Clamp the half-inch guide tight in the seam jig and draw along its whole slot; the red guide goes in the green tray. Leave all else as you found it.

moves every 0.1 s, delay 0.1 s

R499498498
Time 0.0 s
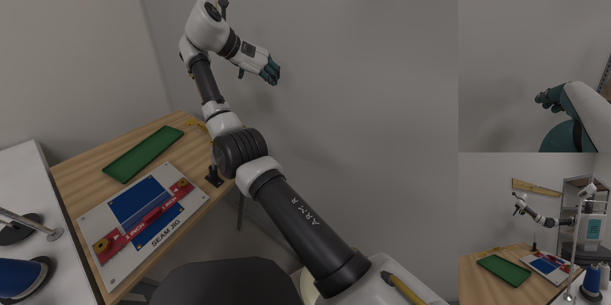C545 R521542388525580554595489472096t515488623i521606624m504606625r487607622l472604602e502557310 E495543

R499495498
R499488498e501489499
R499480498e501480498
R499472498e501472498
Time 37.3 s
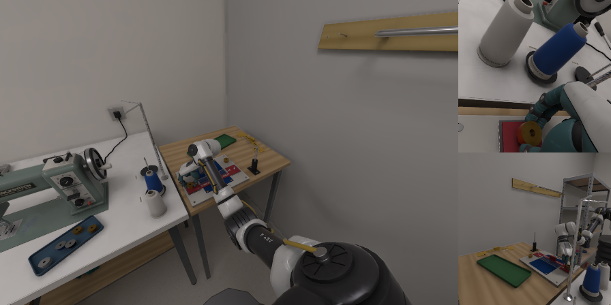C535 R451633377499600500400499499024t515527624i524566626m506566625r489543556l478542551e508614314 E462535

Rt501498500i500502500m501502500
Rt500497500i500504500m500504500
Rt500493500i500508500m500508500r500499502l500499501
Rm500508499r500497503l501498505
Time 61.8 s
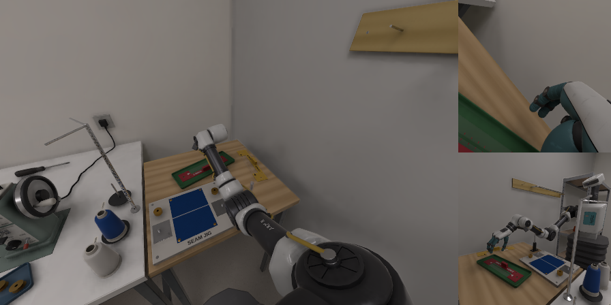C535 R468614426502595530440477577066t515507625i524587626m506587625r490540565l479540558e507604323 E462535

R519463542505504504500
R525466539504504504500
R537476532502505504500
R547488521499507503500
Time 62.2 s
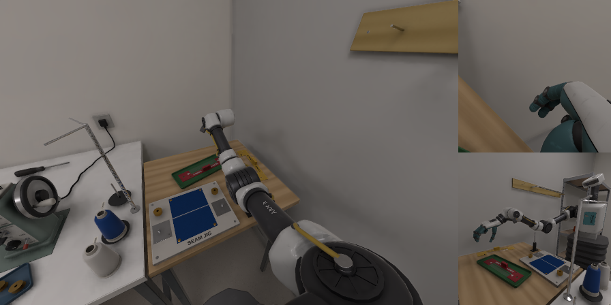C535 R477600444499594535446470578066t515507625i524587626m506587625r490540566l479539559e508587333 E462535

R554504506496507503500
R554514494494507503500
R552523484493506502500
R549525480492505502500
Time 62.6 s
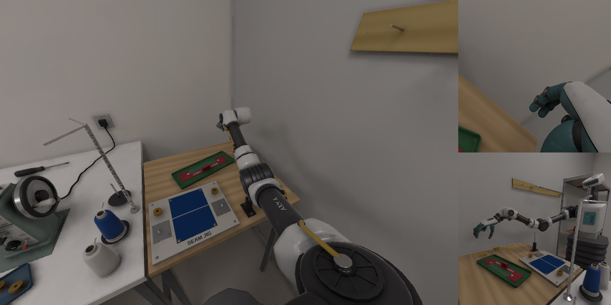C535 R500605445498596528456474586066t515507625i524587626m506587625r490540566l479539560e522588335 E462535

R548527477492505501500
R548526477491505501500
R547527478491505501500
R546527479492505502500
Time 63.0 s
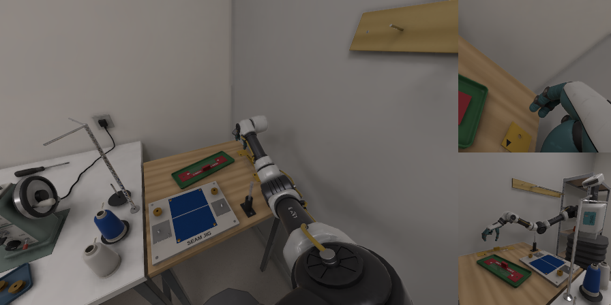C535 R517615437498598518461483590066t515507625i524587626m506587625r490540566l479539560e536595332 E462535

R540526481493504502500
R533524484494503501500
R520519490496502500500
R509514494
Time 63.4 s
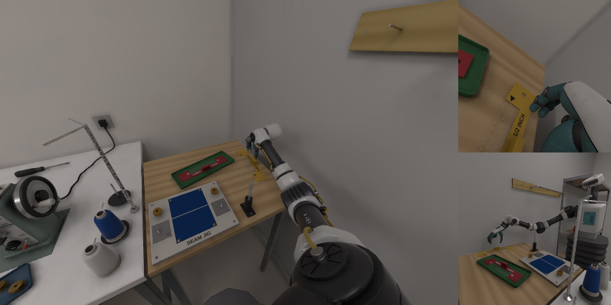C535 R531626431497600509466490594066t515507625i524587626m506587625r490540566l479539560e552598327 E462535

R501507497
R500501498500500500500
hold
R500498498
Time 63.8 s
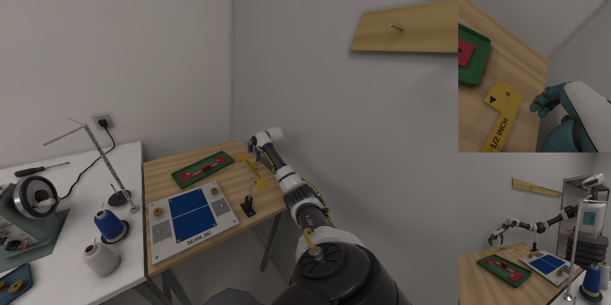C535 R533629430497600508467491594066t515507625i524587626m506587625r490540566l479539560e554599325 E462535

hold
R499499494
R499500487
R499503478
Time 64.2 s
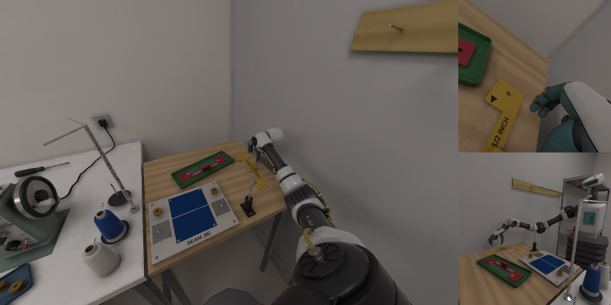C535 R533629429497600508467491594066t515507625i524587626m506587625r490540566l479539560e555599325 E462535

R499505468500499500500
R498510467500498501500
R498515475
R498516487
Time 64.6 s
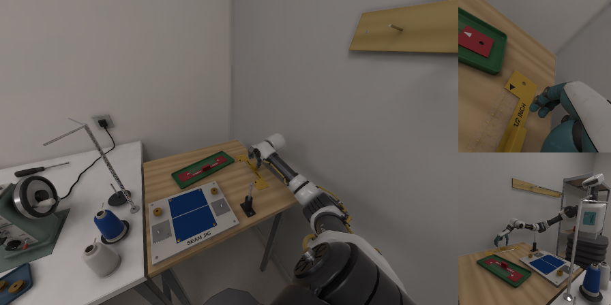C535 R532633418497600509465491593066t515507625i524587626m506587625r490540566l479539560e568601317 E462535

R498513495
R498507499
R499502499
hold
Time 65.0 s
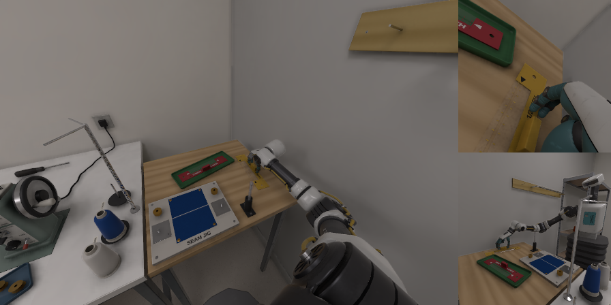C535 R532638416496600509465491593066t515507625i524587626m506587625r490540566l479539560e570602314 E462535

hold
Rt500504500i500496500m500495500
R500498499499500499500
Ri500496500m500495500
Rt500504500i500496500m500495500
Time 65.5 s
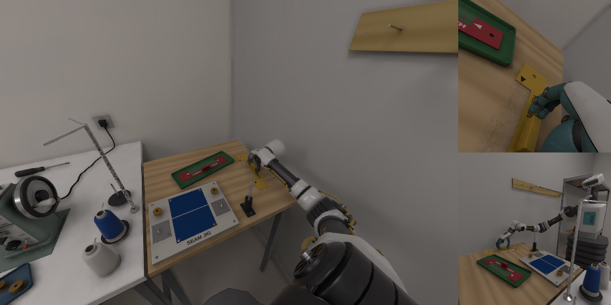C535 R532638416497600508465491593060t515509625i524584626m506584626r490540566l479539560e570602315 E462535

Ri500495500m500495500
Rt500503500m500495500
Rt500504500i500495500m500495500
Rt500504500i500495500m500494500
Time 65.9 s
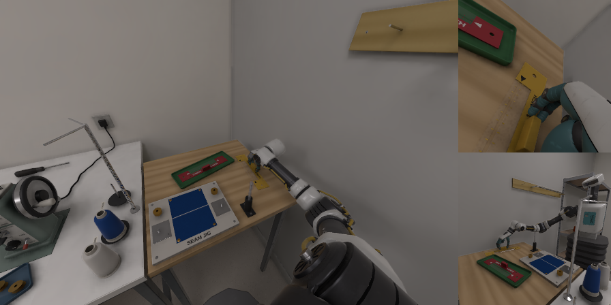C535 R532638416497600508465492593051t515513625i524579626m506578626r490540566l479539560e569602315 E462535

Rt500504500i500494500m500494500
Rt500499500i500494500m500500499
R500492498t500504499i500498499m500498499
R500484499t501512498i499496499m500495498r500500498l500500498
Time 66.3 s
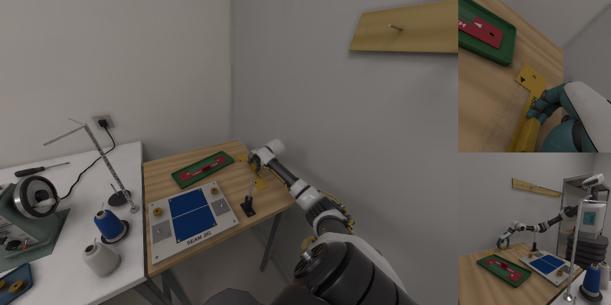C535 R532638416497600508465492593045t515514625i524574626m506574626r490540566l479539560e569602315 E462535

R499472500t501519497i499494498m500492498r500500497
R496462501t501518497i499492499m500492498l501500497
R489454506500503500500t501518497i499491498m500490497r500500497
R482451513500506500500m500490498r500500497l501501497
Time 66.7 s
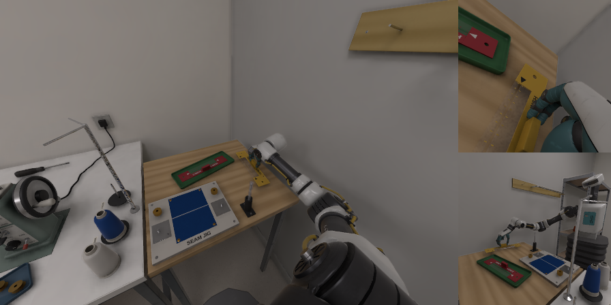C535 R532629417497600508465492593043t515516624i524574625m506574625r490540564l479539557e571599317 E462535

R473453520500510500500r500500497
R468458524500511500500i499492499r500500497l500500498
R463462526500512500500r500500497l500500498
R462464525500513500500
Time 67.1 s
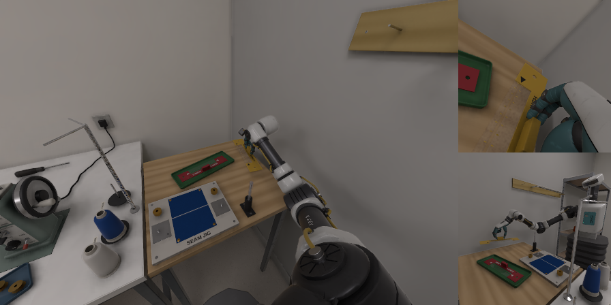C535 R523611424497600508476492597043t515516624i524573625m507573625r490540560l479540554e551599327 E462535

R461466521501516499500
R461471514501518499500r500501498l500501498
R462479505501519499500
R466488495500520499500
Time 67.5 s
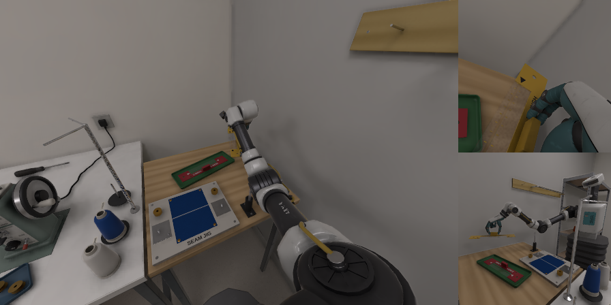C535 R508598433499600508497492600043t515516624i524574625m507573625r490540558l479540552e523589335 E462535

R471498486500520499500r499501499l500501499
R475505480501520499500
R478512473501520500500
R480515468500519500500r500502499
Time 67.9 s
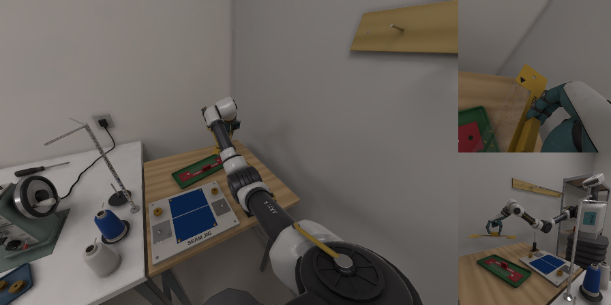C535 R496597429502600508524492597043t515516624i524574625m507573625r490541556l478541551e508588333 E462535

R481519465500519500500
R482522463500519500500
R483524461499520500500
R484523461499520500500
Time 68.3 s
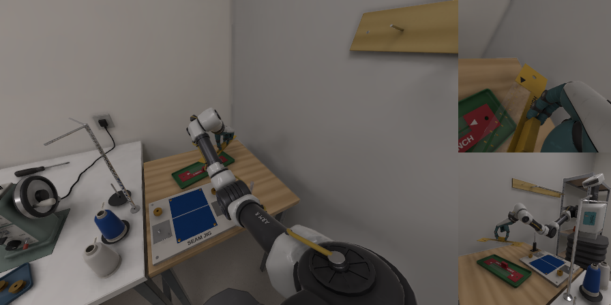C535 R489605416504600508549491587043t515516624i524574625m507573625r490543556l478542550e500597325 E462535

R483523461499520499500
R483523461500519499500
R484522463500518500500
R486519466500517500500
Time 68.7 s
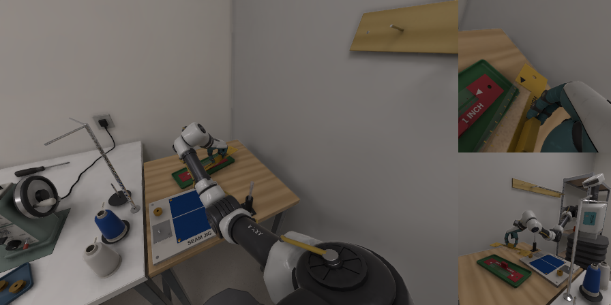C535 R482614402506600506570491570043t515516624i524574625m507573625r490543555l478542550e493604316 E462535

R489514473499514500500
R492511480499510500500
R496505489
hold
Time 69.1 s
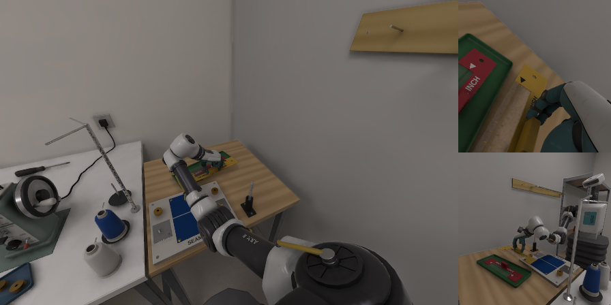C535 R478621391507600505583491555043t515516624i524574625m507573625r490543555l478542550e489607310 E462535

hold
hold
B499502500
B497508498
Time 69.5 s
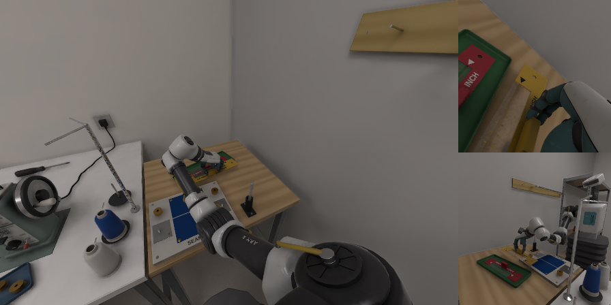C535 R477622390507600504584492554043t515516624i524574625m507573625r490543555l478542550e488607309 E462535

B493516495
B488525492
B484533490
B481540489
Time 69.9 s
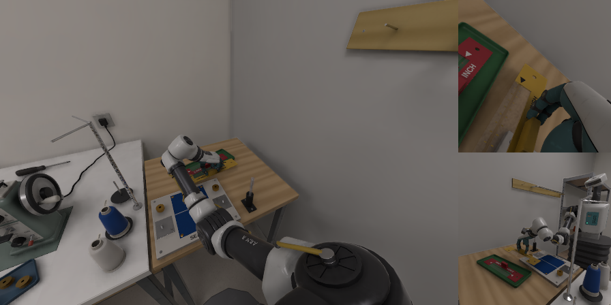C536 R477622388507600504584492554043t515516624i524574625m507573625r490543555l478542550e488607309 E462535

B479545487
B477548486
B476550485
B476550486
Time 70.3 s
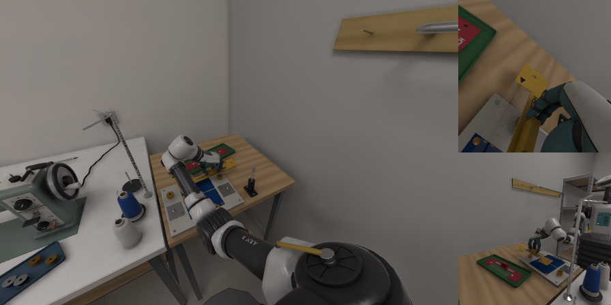C535 R477622390507600504583492554043t515516624i524574625m507573625r490543555l478542550e489608312 E462535

B477549486
B479545487
B481541488
B484535490
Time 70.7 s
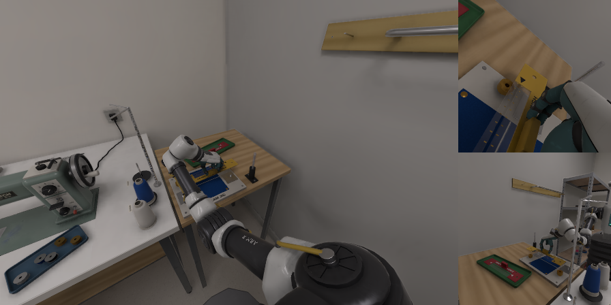C535 R478622390507600504583492554043t515516624i524574625m507573625r490543555l478542550e489607313 E462535

B487528492
B490520494
B494511496
Rt502518497m499490496
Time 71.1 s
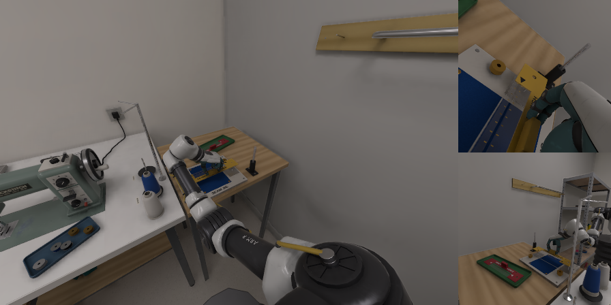C535 R478622391507600505583491554043t515516624i524574625m507573625r490543555l478542550e489607311 E462535

hold
hold
hold
hold
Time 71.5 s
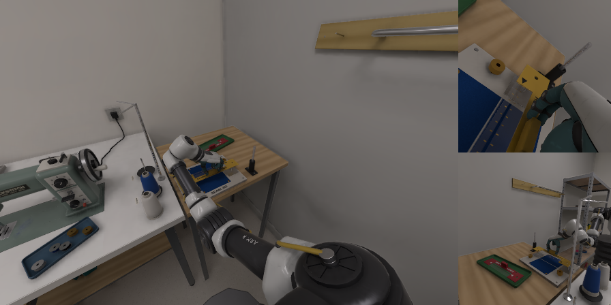C535 R477622390507600504583492554043t516515624i524573625m506573625r490543555l478542550e488607309 E462535

hold
hold
hold
Rt500518497
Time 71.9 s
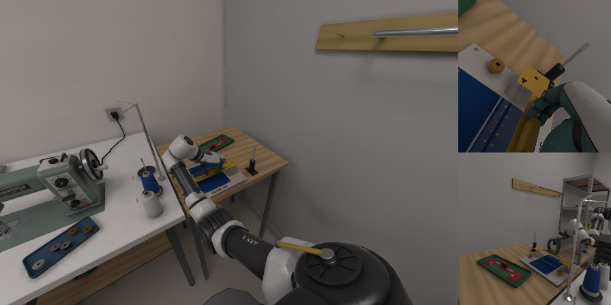C535 R477622390507600504583492554043t516515624i524573625m506573625r490543555l478542550e488607309 E462535

hold
hold
R500503497501499501500
R500508495501499503500
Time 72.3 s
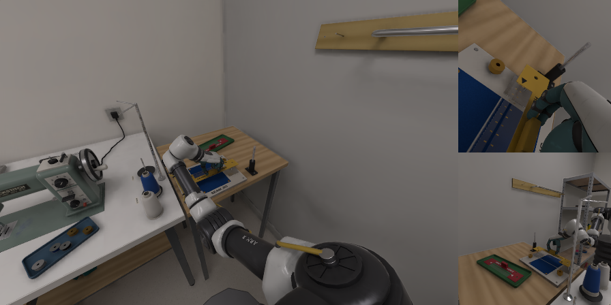C535 R477622390507600504583492554043t515515624i524573625m506573625r490543555l478542550e488607309 E462535

R501513495502498504500
R501511496502498504500
R501507497
hold
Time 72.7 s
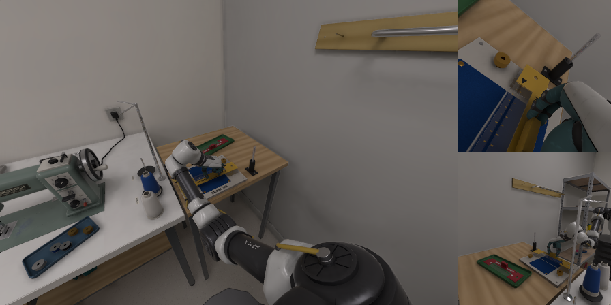C535 R478627389502600507582495557043t515515624i524573625m506573625r490543555l478542550e490612307 E462535

hold
Rt499518498m500491498
hold
hold
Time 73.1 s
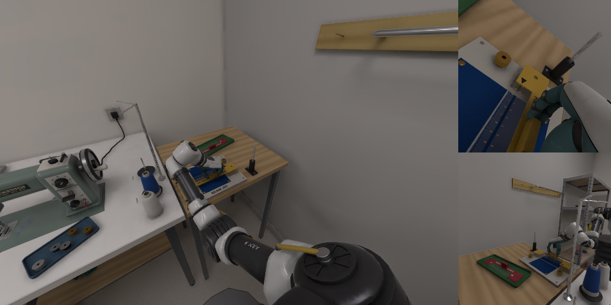C535 R478628389502600507582495557043t514515625i524573625m506573625r490543555l478542550e491612306 E462535

hold
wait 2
R500499498
Rt502518496
hold
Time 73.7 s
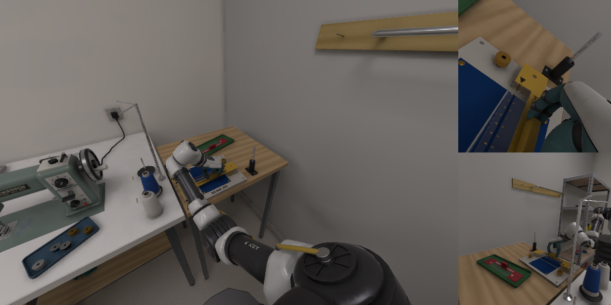C535 R478628389502600507582495557043t514515625i524573625m506573625r490543555l478542550e491612306 E462535

R500498499
hold
hold
R499498498501502500500
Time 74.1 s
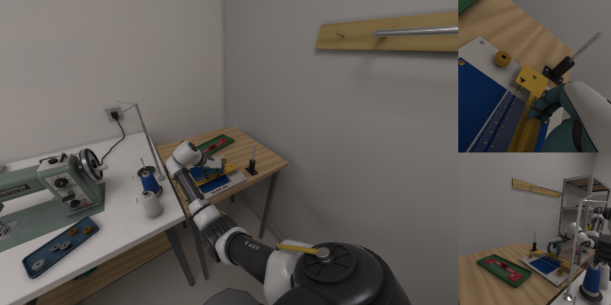C535 R478628389502600507582495557043t514516624i524573625m506573625r490543555l478542550e491612306 E462535

R499498497502503500500
R498498497502503500500
hold
hold
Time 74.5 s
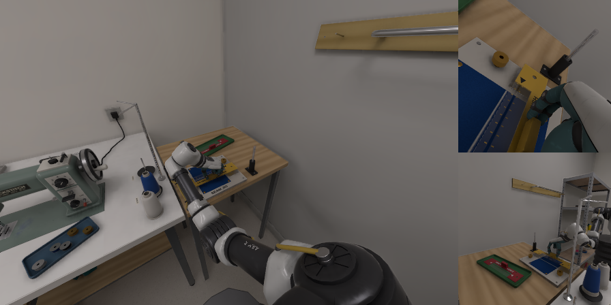C535 R477628389502600508584494554043t514516624i524573625m506573625r490543555l478542550e490612306 E462535

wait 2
R500498499501500499500
R500499499
R500501498
R500503498
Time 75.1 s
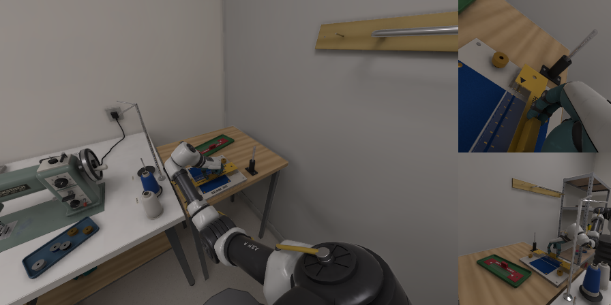C535 R477628389503600509584493553043t514516624i524573625m506573625r490543555l478542550e490612306 E462535

R500503498
R500503499
R500503499
R500504499
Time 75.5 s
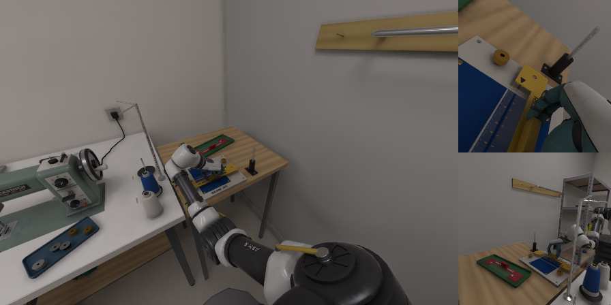C535 R477630389503600509584493553043t514516624i524573626m506573625r490543555l478542550e491613305 E462535

R499504499
R500503498
R500503498
R500503498
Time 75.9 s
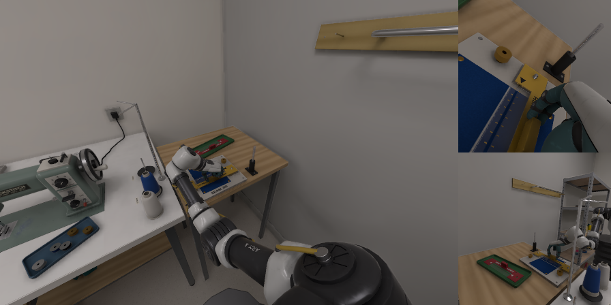C535 R477632389503600509584493553043t514516624i524573626m506573625r490543555l478542550e491613305 E462535

hold
hold
hold
Rt502514499i500494499m500493498
Rt501505500i500498500m500497500
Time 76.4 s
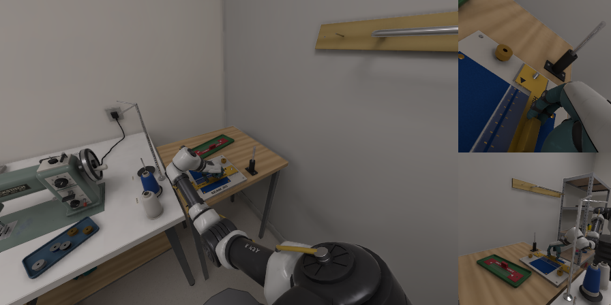C535 R477633389503600509584493553043t514516624i524573626m506573625r490543555l478542550e491614304 E462535

Rt500499500i500501500m500501500
Rt500497500i500503500m500503500
Rt500495500i500505500m500505500
Rt500495500i500508500m500508500r500498504l501498502
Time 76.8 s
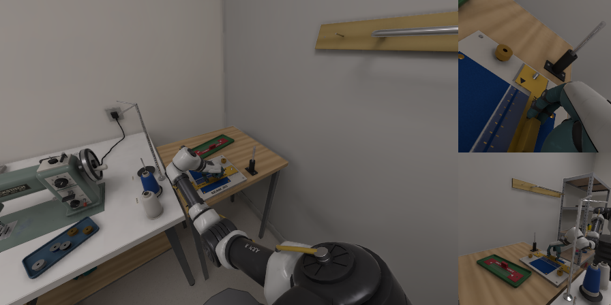C535 R477633389503600509584493553048t515513624i524576626m506576625r490543555l478542550e491614304 E462535

Rt500498500i500506500m500506500l500498505
Rt500501500r500498507l500499504
Rr500500504l500499506
Rr500500502
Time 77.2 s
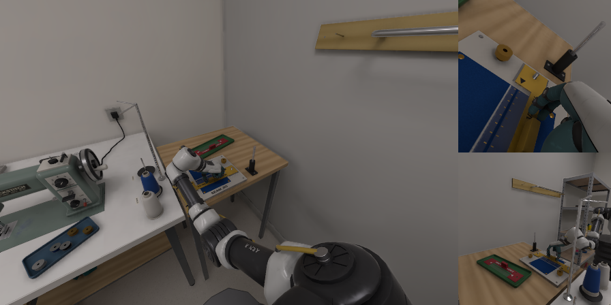C535 R477633389503600509584493553057t515510624i524582626m506582625r490541561l478540555e491614304 E462535

Rr500500502l501500504
R500492499
R500484499r500500502
R500476498r500500502
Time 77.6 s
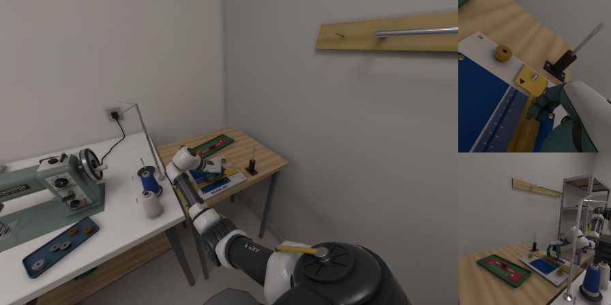C535 R477632389503600509584493553056t515511624i524582626m506582625r490541564l479539559e491614304 E462535

R499474498
R499482498r500499501
hold
R500498499
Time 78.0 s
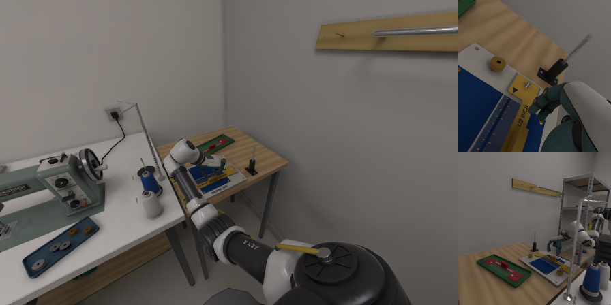C535 R477624389503600509584493553056t515511624i524582626m506582625r490540566l479539560e490611306 E462535

R500498499
hold
R499497498500499500500t500505500i500495500m500495500
R497495498500496500500
R495494499501491500500t500505500i500495500m500495500
R492495499501486499500t500504500i500495500m501495500
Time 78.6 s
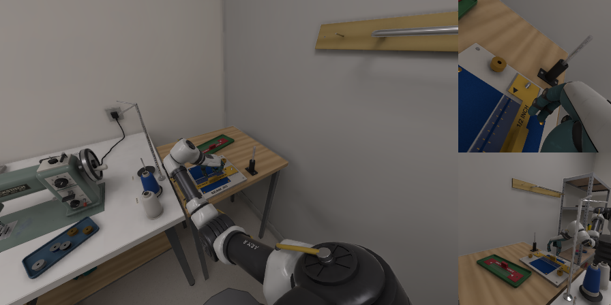C535 R477624389503600509583493555049t515514625i524579626m506579625r490540566l479539560e489611306 E462535

R490497499501483499500t501500500i500499500m501500500
R488498499501481500500t501505499i499497499m500498499l500500499
R488499500502480500500t500502500i500499500m500499500l500499500
R488499500502479500500t500505499i500496499m500496499l500500499
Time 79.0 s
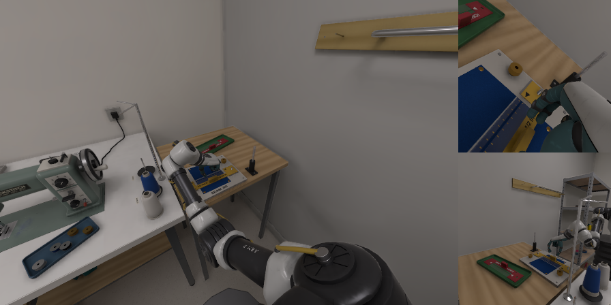C535 R473623389501599511569491572043t515518624i524575625m507576625r490540566l479539559e490614303 E462535

R488499500502479499500t500510498i500494499m500494499r500500497l500500498
R488498500502480500500t500499500i500501500m500500501r500500501l500500501
R488498499501480500500t500497501i500503501m500502501r500500501l500500501
R488498500501480500500
